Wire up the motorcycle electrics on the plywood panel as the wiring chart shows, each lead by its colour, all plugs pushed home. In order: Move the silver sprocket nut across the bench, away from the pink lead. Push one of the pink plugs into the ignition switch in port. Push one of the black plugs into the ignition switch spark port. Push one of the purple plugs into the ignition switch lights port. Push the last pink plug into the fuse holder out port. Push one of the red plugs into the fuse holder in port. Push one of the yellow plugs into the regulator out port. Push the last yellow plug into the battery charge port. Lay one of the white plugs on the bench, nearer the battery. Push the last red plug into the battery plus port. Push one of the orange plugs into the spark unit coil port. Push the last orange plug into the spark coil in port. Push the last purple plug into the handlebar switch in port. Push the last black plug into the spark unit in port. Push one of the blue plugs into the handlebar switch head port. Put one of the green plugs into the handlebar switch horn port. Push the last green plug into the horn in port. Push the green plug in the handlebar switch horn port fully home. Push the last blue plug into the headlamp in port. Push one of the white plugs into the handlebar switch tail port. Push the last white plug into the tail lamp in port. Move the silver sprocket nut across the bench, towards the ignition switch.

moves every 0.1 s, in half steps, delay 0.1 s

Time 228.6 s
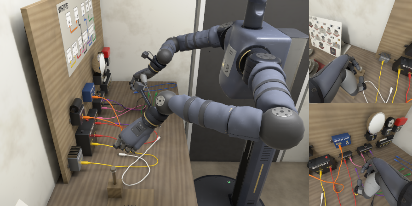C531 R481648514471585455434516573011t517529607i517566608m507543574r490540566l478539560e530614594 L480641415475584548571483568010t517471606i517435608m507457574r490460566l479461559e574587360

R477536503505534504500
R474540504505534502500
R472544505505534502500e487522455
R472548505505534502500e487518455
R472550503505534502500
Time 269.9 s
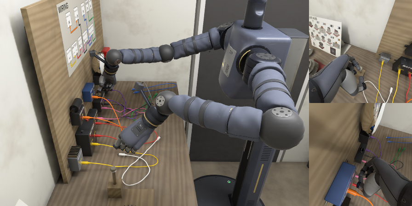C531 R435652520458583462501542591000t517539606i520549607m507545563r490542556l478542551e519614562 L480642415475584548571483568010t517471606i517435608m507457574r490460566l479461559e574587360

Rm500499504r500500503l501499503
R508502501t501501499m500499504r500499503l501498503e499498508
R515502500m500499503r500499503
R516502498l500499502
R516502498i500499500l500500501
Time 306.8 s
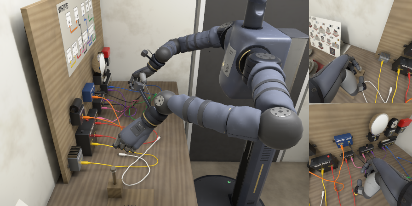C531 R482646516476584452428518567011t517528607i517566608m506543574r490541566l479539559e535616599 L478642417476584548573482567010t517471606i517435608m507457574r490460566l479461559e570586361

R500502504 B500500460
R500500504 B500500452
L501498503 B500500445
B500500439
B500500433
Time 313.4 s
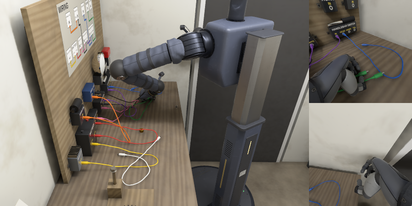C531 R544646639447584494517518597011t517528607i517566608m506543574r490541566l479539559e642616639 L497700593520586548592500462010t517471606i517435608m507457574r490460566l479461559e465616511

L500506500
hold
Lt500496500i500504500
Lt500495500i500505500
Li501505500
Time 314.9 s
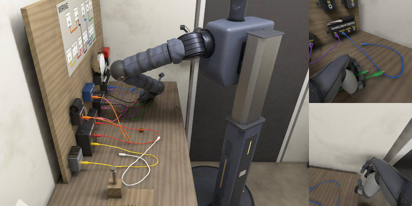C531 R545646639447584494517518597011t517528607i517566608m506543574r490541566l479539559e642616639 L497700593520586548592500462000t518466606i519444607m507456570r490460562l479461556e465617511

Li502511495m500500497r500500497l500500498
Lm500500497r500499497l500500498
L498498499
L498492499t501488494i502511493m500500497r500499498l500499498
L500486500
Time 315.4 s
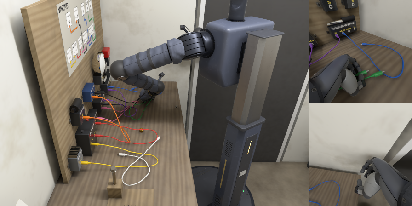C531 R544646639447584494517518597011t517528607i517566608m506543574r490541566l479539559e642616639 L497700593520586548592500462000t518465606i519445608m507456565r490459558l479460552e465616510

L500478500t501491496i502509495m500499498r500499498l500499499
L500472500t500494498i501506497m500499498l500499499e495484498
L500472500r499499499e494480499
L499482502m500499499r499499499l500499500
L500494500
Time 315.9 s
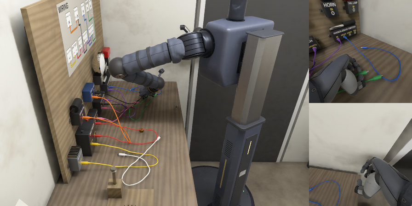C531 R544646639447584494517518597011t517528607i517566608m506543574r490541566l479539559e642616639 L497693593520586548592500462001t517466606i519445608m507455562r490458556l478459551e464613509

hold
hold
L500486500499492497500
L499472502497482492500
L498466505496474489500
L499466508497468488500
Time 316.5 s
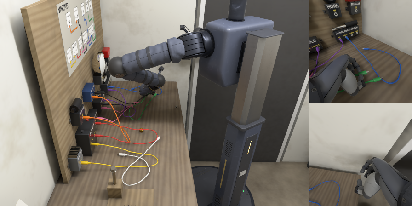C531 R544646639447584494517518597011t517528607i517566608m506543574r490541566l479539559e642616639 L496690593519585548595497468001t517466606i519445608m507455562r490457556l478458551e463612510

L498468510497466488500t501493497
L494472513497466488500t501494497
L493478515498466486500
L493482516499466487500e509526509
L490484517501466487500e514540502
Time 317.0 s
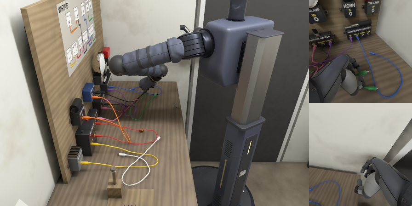C531 R544646639447584494517518597011t517528607i517566608m506543574r490541566l479539559e642616639 L495682596513585552598483502001t517466606i519445608m507455562r490457556l478458551e465614515

L489488515501466487500t501493497e518542504
L490490517502466486500e520542505
L489494519502466486500e524546506
L487494520504466486500e523542508
L485496519505466489500e524538511
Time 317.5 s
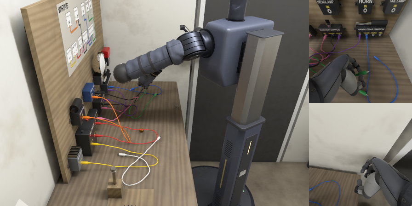C531 R544646639447584494517518597011t517528607i517566608m506543574r490541566l479539559e642616639 L491679601507582556589470533001t517466606i519445608m507455562r490457556l478458551e470626516

L485498519507466490500e528542510
L485498519508466488500e533546510
L484500521508466488500e537550510
L482502520509466491500e541550512
L480502520509466491500e544548513
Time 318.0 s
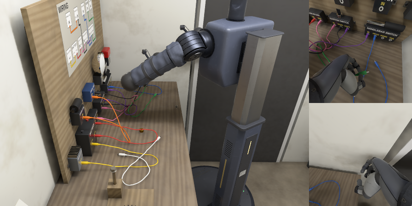C531 R544646639447584494517518597011t517528607i517566608m506543574r490541566l479539559e642616639 L486678607497578562570458557001t517466606i519445608m507455562r490457556l478458551e479638519

L479504521509466491500e547546517
L477506522510466492500e550544520
L475506522512464492500e552542521
L473506521512464492500e556536523
L470508522511466494500i501507496e556532527
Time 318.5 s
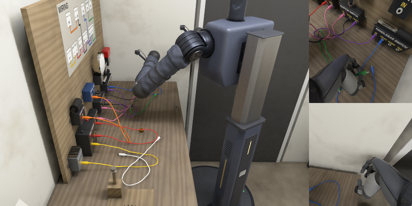C531 R544646639447584494517518597011t517528607i517566608m506543574r490541566l479539559e642616639 L479679613482573566544446572001t517466606i519445608m507455562r490457556l478458551e493650525

L468512523513466495500e555528529
L464512521513466495500t501492497i501508496e553522533
L460512521512466497500t501491496i502509495e550516535
L454514523514466498500t501489495i502510494e552510541
L445516524515466500500t502488494i503511493e556506547
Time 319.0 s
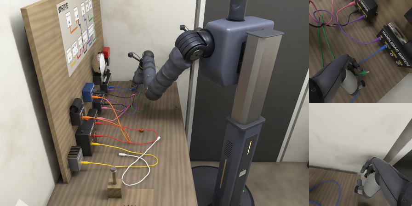C531 R544646639447584494517518597011t517528607i517566608m506543574r490541566l479539559e642616639 L468683619464567565517436575001t517465606i519445609m507455562r489457556l478458551e507655534

L440520521513466499500t502487493i503512492e550498551
L439520514509476500500e520488539
L440518511505488502500e491482525
L447512507
L459510504
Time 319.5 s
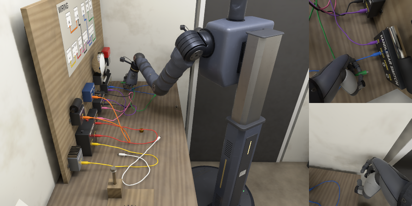C531 R544646639447584494517518597011t517528607i517566608m506543574r490541566l479539559e642616639 L451688623451562562500429571001t517465606i519445608m507455562r489457556l478458551e511652543

L472506503t501489495i502511494
L482504501500500500500t501493497i501508496
L491500500t501494497i501506496
Lt501493497i501507496
Lt502492496i502508495
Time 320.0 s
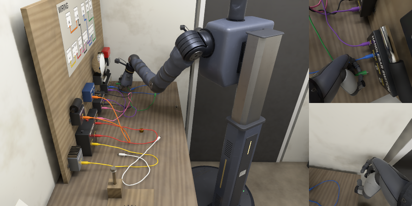C531 R545646639447584494517518597011t517528607i517566608m506543574r490541566l479539559e642616639 L446690623451561562500429571001t517465607i519444609m507455562r489457556l478458551e509651544

Lt501491496i502509495
Lt501489495i502511494
Lt502488494i502512493
Lt502489495i502511494
Lt501493497i501507496
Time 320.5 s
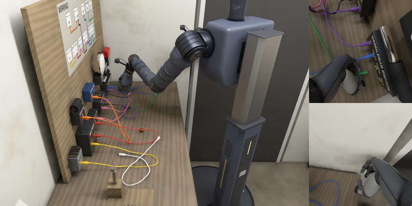C531 R545646639447584494517518597011t517528607i517566608m506543574r490541566l479539559e642616639 L446690623451561562500429571001t517465607i519445609m507455562r489457556l478458551e509651544

Lt501494497
hold
hold
hold
hold
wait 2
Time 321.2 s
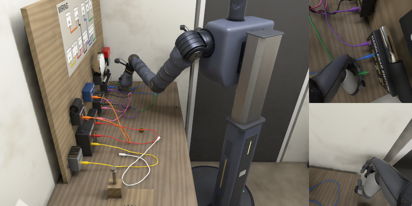C531 R544646639447584494517518597011t517528607i517566608m506543574r490541566l479539559e642616639 L446690623451561562500429571001t517466607i519445609m507455562r489457556l478458551e509651544

hold
hold
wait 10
L489500500502496496500
L481500498501492494500
L475498497501492494500
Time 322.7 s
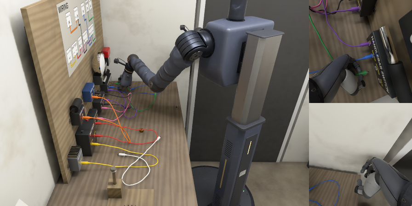C531 R545646639447584494517518597011t517528607i517566608m506543574r490541566l479539559e642616639 L444690623450562560496429570001t517466607i518445609m507455562r489457556l478458551e508649546

L475498497501492494500t501492496i502508495
L479498497t501491496i502509495
L485498500t501490495i502510494
L487498501t502489494i502511493
L489498500t502487494i503512493
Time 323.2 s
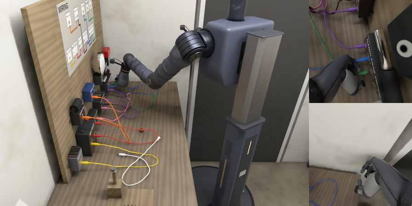C531 R545646639447584494517518597011t517528607i517566608m506543574r490541566l479539559e642616639 L439690623450564559491429570001t517465607i519445609m507455562r489457556l478458551e506647548

L489498500t502487493i503513492
L489496500
L491496500
L491498500
hold
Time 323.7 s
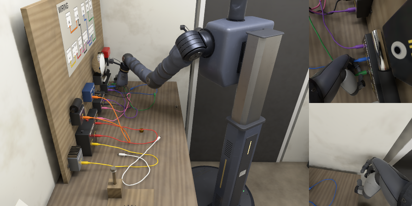C531 R545646639447584494517518597011t517528607i517566608m506543574r490541566l479539559e642616639 L438690623450564559491429570001t517465607i519445609m507455562r489457556l478458551e505646548

L492498499
hold
L492498499
hold
hold
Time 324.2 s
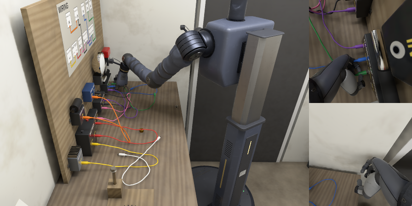C531 R545646639447584494517518597011t517528607i517566608m506543574r490541566l479539559e642616639 L438690623450563559492429570001t517465607i518445609m507455562r489457556l478458551e505646548

hold
hold
L499498497
L505498498
L512498499
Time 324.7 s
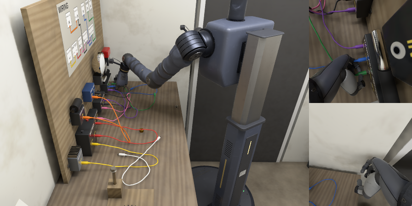C531 R544646639447584494517518597011t517528607i517566608m506543574r490541566l479539559e642616639 L439690622450563559492429570001t517465607i519445609m507455562r489457556l478458551e505646548

L518498499
L520498500
L520498500t501489494i502511493
L513500499t501492497i502508496
Lt501494497i500507496
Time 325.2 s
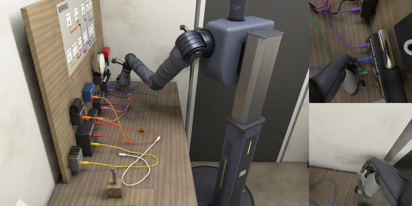C531 R544646639447584494517518597011t517528607i517566608m506543574r490541566l479539559e642616639 L443690622450564559492429570001t517466607i523445609m507455562r489457556l478458551e508649547

Lt501493496
Li499507496
Lt501493497
hold
hold
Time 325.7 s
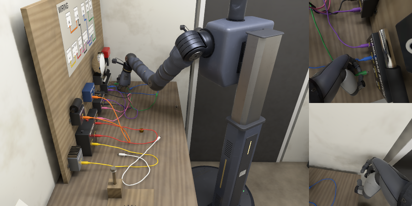C531 R544646639447584494517518597011t517528607i517566608m506543574r490541566l479539559e642616639 L443689622450564559492429570001t517466607i519445609m507455562r489457556l478458551e508648547

hold
hold
hold
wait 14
L500500500
L491502500
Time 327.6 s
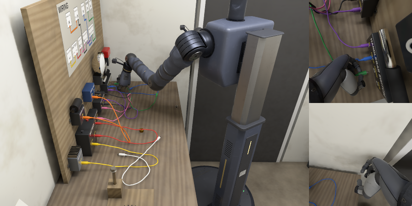C531 R544646639447584494517518597011t517528607i517566608m506543574r490541566l479539559e642616639 L443690622450564559492429570001t517466607i519445609m507455562r489457556l478458551e508648547

L484504502
L482504501
L487502501
L489500500
L491498500
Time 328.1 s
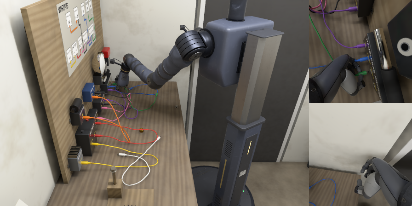C531 R545646639447584494517518597011t517528607i517566608m506543574r490541566l479539559e642616639 L439690623450564559492429570001t517466607i519445609m507455562r489457556l478458551e506647548

L491498500
L491498500t502491496i502509495
L492498499t502490495i502510494
L493496497t502489494
L493496497t502488494i503512493
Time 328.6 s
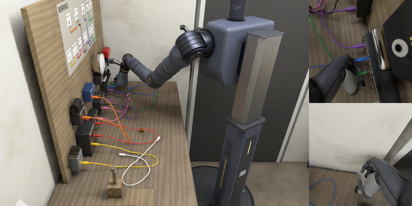C531 R545646639447584494517518597011t517528607i517566608m506543574r490541566l479539559e642616639 L438690623450564559492429570001t517466607i518445609m507455562r489457556l478458551e505646548

L492496499t502487493i503513492
hold
hold
hold
L499498497
L505498498
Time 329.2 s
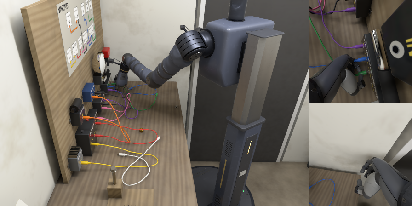C531 R545646639447584494517518597011t517528607i517566608m506543574r490541566l479539559e642616639 L438690623450563559492429570001t517465607i519445609m507455562r489457556l478458551e505646548

L513498499
L518498499
L521498498
L521500498498500499500t501490495i502509494
L513500499t501493497i502507496
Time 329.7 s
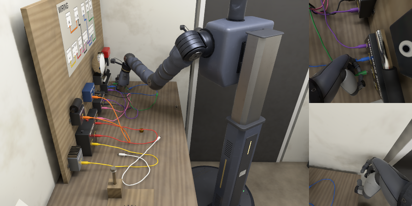C531 R544646639447584494517518597011t517528607i517566608m506543574r490541566l479539559e642616639 L442689622450564559492429570001t517465607i519445609m507455562r489457556l478458551e508648547

Li501507496
hold
hold
hold
hold
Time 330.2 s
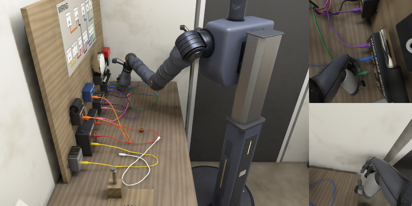C531 R544646639447584494517518597011t517528607i517566608m506543574r490541566l479539559e642616639 L443689622450564558492429570001t517466607i519445609m507455562r489457556l478458551e508648547

hold
L500500500
hold
hold
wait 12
L489498500
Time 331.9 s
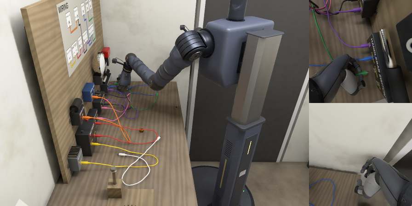C531 R544646639447584494517518597011t517528607i517566608m506543574r490541566l479539559e642616639 L443689622450564558492429570001t517465607i519445609m507455562r489457556l478458551e508648547

L480496500
L480496500
L487500499500502500500
L492500499
L492498499
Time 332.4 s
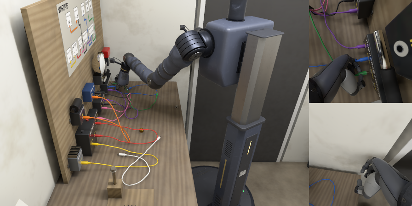C531 R544646639447584494517518597011t517528607i517566608m506543574r490541566l479539559e642616639 L440689622451564559492429570001t517465607i519445609m507455562r489457556l478458551e506647548

L489498500t501491496i502508495
L489500500t501490495i502509494
L491500500t501489495i502511494
L491500500t501488494i502512493
L491500500t502487493i503513492
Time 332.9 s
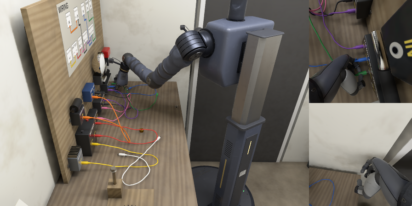C531 R545646639447584494517518597011t517528607i517566608m506543574r490541566l479539559e642616639 L438689622450564559492429570000t517465607i519445609m507455562r489457556l478458551e505646548

L491500500
hold
hold
hold
L498500499
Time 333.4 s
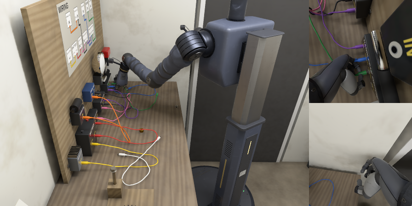C531 R545646639447584494517518597011t517528607i517566608m506543574r490541566l479539559e642616639 L438689623450564559492429570000t517465607i518444609m507455562r489457556l478458551e505646548

L505500498
L512500499
L517500501
L522500501
L522500501t501491495i502510494
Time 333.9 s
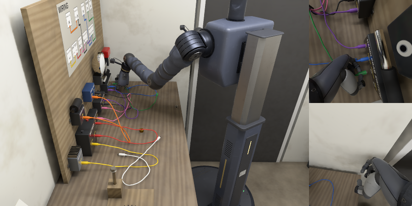C531 R544646639447584494517518597011t517528607i517566608m506543574r490541566l479539559e642616639 L442689622450564559492429570000t517465607i518444609m507455562r489457556l478458551e507648547

L513500499t501494497i502507496
hold
hold
hold
hold
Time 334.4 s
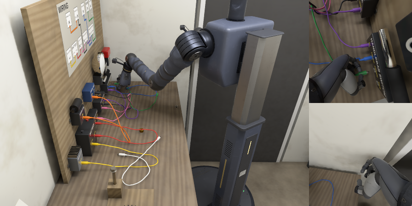C531 R544646639447584494517518597011t517528607i517566608m506543574r490541566l479539559e642616639 L443689622450564559492429570001t517465607i520444609m507455562r489457556l478458551e508649547

hold
hold
hold
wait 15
L490504502501496498500
L480508504500494496500
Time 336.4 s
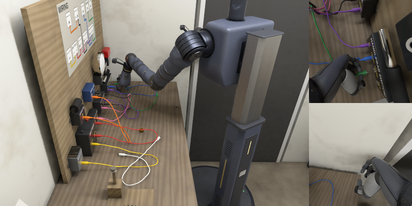C531 R544646639447584494517518597011t517528607i517566608m506543574r490541566l479539559e642616639 L443689622450564559492429570001t517465607i520445609m507455562r489457556l478458551e508649547

L480506504500496496500
L487502501
L492500499
L494500499
L491500500
